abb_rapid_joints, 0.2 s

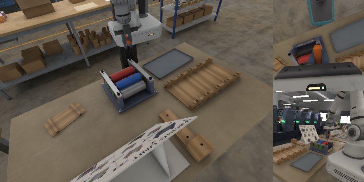R joints 20 10 136 0 35 164, 384 -116 195, 0 0 -100, 6 100 0, 17. Torso joints 603. Base. Camera 1034 -272 552, -66 17 -73, 35 93 -9
MoveAbsJ [19.7,9.7,135.7,0.3,34.8,163.7], vmax, fine, tool0;
g_MoveTo 17.0;
Set_torso [603.3];
Set_base [0.0,0.0,0.0];

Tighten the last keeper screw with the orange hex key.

MoveAbsJ [19.6,9.8,135.8,0.1,34.7,163.7], vmax, fine, tool0;
g_MoveTo 0.0;
Set_base [-0.1,0.0,0.0];
